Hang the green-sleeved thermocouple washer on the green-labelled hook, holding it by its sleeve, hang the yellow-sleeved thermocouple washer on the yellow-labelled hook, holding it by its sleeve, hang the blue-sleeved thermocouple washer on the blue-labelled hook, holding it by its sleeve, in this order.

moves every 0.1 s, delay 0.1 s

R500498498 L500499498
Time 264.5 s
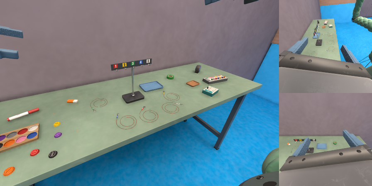C531 R568486390461521590586474544110e660578337 L415518347582529550542529414110e323596252

Le496494495
Le489482485
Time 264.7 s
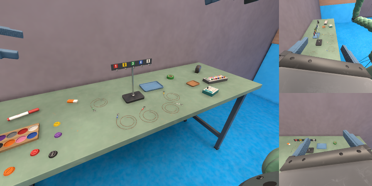C531 R568486390461521590586474544110e660578337 L416518347582529550542529414110e323595251

R499498498 Le486474480
Le485472477
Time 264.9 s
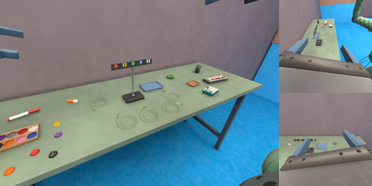C531 R568486390461521590586474544110e660578337 L416518347582529550542529414110e319590246

Le486472477
Le488473479
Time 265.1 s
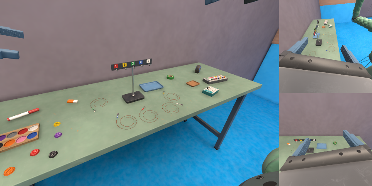C531 R568486390461521590586474544110e660578337 L416518347582529550542529414110e316583241

Le491474483
Le492474483
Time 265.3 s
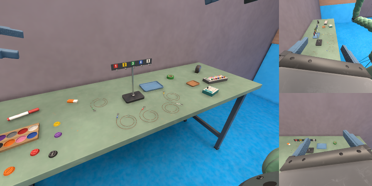C531 R568486390461521590586474544110e661577337 L416518347582529550542529414110e314577236

Le493472483
Le494474484
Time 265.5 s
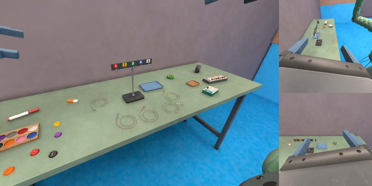C531 R568486390461521590586474544110e660578337 L416518347582529550542529414110e312571232

Le497484492
R500499498
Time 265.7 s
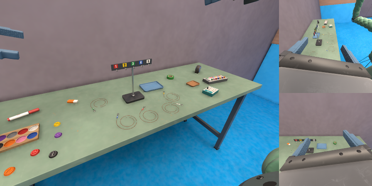C531 R568486390461521590586474544110e660578337 L416518347582529550542529414110e311567229

L499499499
hold
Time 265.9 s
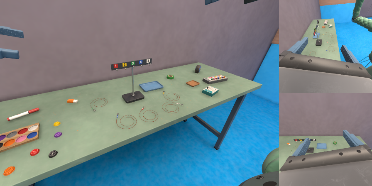C531 R568486390461521590586474544110e660578337 L416518347582529550542529414110e311566229

hold
hold
L509502503498501502460
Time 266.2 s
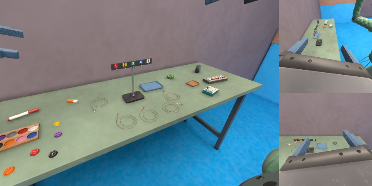C531 R568486390461521590586474544110e661578337 L416518347582529550542529414110e311566229

L521506509496503504460
L534510517493505506460
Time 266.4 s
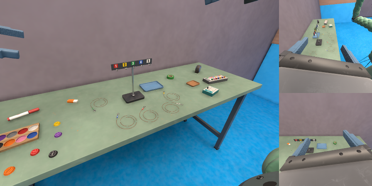C531 R569486390461521590586474544110e661578338 L420519349582532548540528413083e312565235

L543513522490506508460e515482554
L547514524490507510466
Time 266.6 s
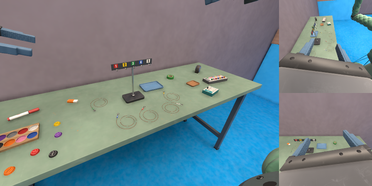C531 R568487390461521590586474544110e660578337 L429522354582540541535523409044e315562246

L547514522490507510500
L545517521490506509500
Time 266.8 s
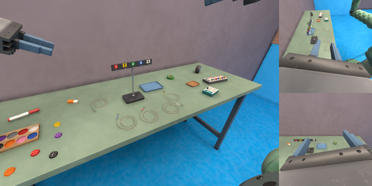C531 R568488390461521590586474544110e660579337 L439527359581549533528519406030e320558258

L543519521490506509500
L543524520491507510500e531485553
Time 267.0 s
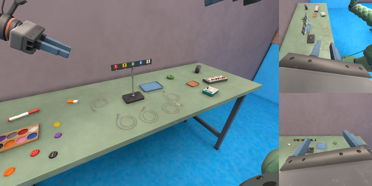C531 R568487390461521590586474544110e660579337 L446529363579554528524515404030e325555269

R499498498 L541527520492508511500
L540529519492508511500
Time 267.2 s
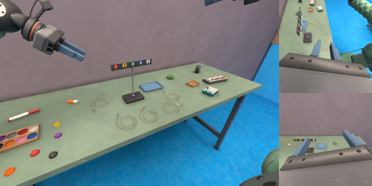C531 R568487390461521590586474544110e660578337 L455535368576562520517510402030e332551279

L537530518492507510500
L529526514494506508500
